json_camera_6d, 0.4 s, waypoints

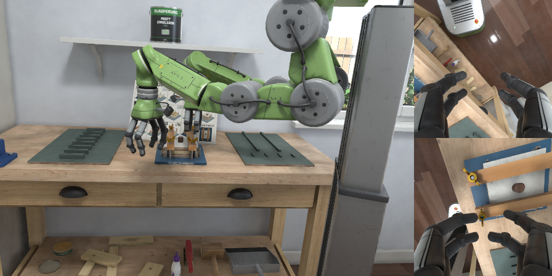R -54 -25 1244, -6 96 27, 10 -27 96, 43, tips 19 -15 131, 18 44 143, -18 15 131, -18 -16 131. L -180 28 976, -6 96 28, -56 20 -81, 60, tips 18 38 147, 18 -38 147, -18 -38 146, -18 38 146. Base. Camera 1323, 6 -96 -27
{"right": {"position": [-0.054, -0.025, 1.244], "rotation": [-0.994, -0.079, 0.077, 0.095, -0.265, 0.959], "gripper": 0.043, "thumb": [0.019, -0.015, 0.131], "index": [0.018, 0.044, 0.143], "middle": [-0.018, 0.015, 0.131], "ring": [-0.018, -0.016, 0.131]}, "left": {"position": [-0.180, 0.028, 0.976], "rotation": [0.830, 0.200, -0.521, -0.555, 0.198, -0.808], "gripper": 0.060, "thumb": [0.018, 0.038, 0.147], "index": [0.018, -0.038, 0.147], "middle": [-0.018, -0.038, 0.146], "ring": [-0.018, 0.038, 0.146]}, "base": [0.000, 0.000, 0.000]}

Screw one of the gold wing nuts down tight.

{"right": {"position": [-0.053, -0.023, 1.240], "rotation": [-0.996, -0.071, 0.052, 0.069, -0.267, 0.961], "gripper": 0.052, "thumb": [0.019, -0.015, 0.131], "index": [0.018, 0.054, 0.147], "middle": [-0.018, 0.016, 0.130], "ring": [-0.018, -0.015, 0.130]}, "left": {"position": [-0.180, 0.028, 0.976], "rotation": [0.830, 0.201, -0.521, -0.555, 0.198, -0.808], "gripper": 0.060, "thumb": [0.018, 0.038, 0.147], "index": [0.018, -0.038, 0.146], "middle": [-0.018, -0.038, 0.146], "ring": [-0.018, 0.038, 0.146]}, "base": [0.000, 0.000, 0.000]}
